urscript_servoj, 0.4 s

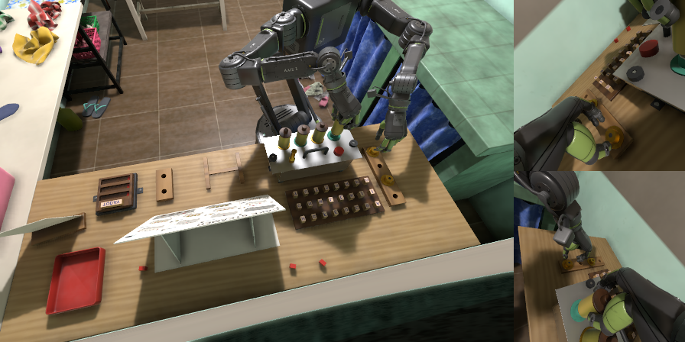R joints 100 72 -80 118 81 -74 33, 459 -285 995, 1 -1 -100, 97 25 0, 33, tips 15 22 124, 24 70 125, 6 71 125, -10 40 58, -21 40 53. L joints 88 -2 -88 62 -111 58 -149, 576 -146 882, 0 0 -100, -79 62 0, 35, tips 15 -22 124, 24 -72 126, 7 -72 125, -10 -40 66, -21 -39 59. Torso joints 328. Base. Camera 724 -847 1645, -38 28 -88, 59 81 1
servoj([1.7418, 1.2585, -1.3982, 2.0537, 1.4196, -1.2959, 0.5688]) # right
rq_move(168) # right
set_thumb([0.015, 0.022, 0.124]) # right
set_index([0.024, 0.070, 0.125]) # right
set_middle([0.006, 0.071, 0.125]) # right
set_ring([-0.010, 0.040, 0.058]) # right
set_little([-0.021, 0.040, 0.053]) # right
servoj([1.5401, -0.0365, -1.5438, 1.0858, -1.9321, 1.0089, -2.5939]) # left
rq_move(161) # left
set_thumb([0.015, -0.022, 0.124]) # left
set_index([0.024, -0.072, 0.126]) # left
set_middle([0.007, -0.072, 0.125]) # left
set_ring([-0.010, -0.040, 0.066]) # left
set_little([-0.021, -0.039, 0.059]) # left
set_torso([0.328])
set_base([0.000, 0.000, 0.0000])

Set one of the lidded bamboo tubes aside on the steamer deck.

servoj([1.7996, 1.1137, -1.4200, 1.8096, 1.4574, -1.3143, 0.4634]) # right
rq_move(206) # right
set_thumb([0.016, 0.044, 0.118]) # right
set_index([0.022, 0.060, 0.123]) # right
set_middle([0.006, 0.061, 0.122]) # right
set_ring([-0.010, 0.042, 0.056]) # right
set_little([-0.021, 0.041, 0.051]) # right
servoj([1.5398, -0.0380, -1.5434, 1.0819, -1.9307, 1.0087, -2.5968]) # left
set_index([0.024, -0.072, 0.125]) # left
set_little([-0.021, -0.039, 0.060]) # left
